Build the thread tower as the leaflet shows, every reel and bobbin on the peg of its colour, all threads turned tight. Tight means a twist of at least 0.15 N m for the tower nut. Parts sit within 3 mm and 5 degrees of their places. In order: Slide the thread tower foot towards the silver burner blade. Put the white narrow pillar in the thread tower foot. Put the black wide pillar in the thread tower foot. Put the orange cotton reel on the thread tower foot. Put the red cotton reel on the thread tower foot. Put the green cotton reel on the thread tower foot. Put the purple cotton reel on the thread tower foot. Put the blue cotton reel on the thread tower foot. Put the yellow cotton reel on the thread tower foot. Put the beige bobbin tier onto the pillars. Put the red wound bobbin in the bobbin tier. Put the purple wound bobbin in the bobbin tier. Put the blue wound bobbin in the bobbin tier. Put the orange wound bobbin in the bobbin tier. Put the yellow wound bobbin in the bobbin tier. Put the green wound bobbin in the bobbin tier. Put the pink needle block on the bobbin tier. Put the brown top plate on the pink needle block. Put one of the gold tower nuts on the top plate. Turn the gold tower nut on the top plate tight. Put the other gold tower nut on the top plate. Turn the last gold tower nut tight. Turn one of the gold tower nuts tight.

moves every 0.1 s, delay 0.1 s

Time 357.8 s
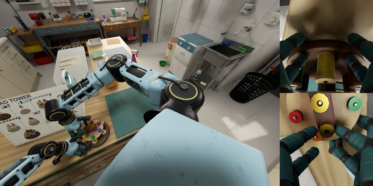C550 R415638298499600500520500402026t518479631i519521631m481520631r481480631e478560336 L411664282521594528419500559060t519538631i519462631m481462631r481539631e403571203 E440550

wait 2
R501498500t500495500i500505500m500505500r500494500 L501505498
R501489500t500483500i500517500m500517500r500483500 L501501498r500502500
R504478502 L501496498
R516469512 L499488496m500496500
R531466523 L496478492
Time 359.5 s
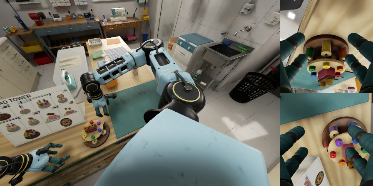C550 R446624322499600500520500402060t518462631i519538631m481538631r481462631e515552354 L400639266520594528419500559060t519538631i519462631m481462631r481538631e397555181 E440550

hold
hold
hold
L501499499
hold
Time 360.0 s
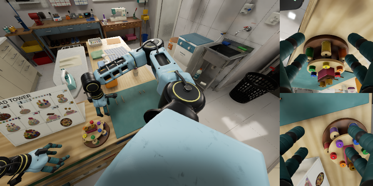C550 R447624322499600500520500402060t518462631i519538631m481538631r481462631e515552354 L400639265520594528419500559060t519538631i519462631m481462631r481538631e398555181 E440550

R501499499
hold
hold
hold
hold
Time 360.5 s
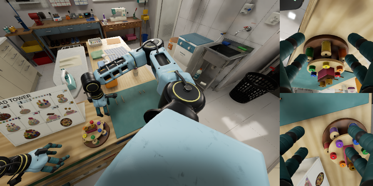C550 R447624322499600500520500402060t518462631i519538631m481538631r481462631e515552354 L400639265520594528419500559060t519538631i519462631m481462631r481538631e398555181 E440550

done
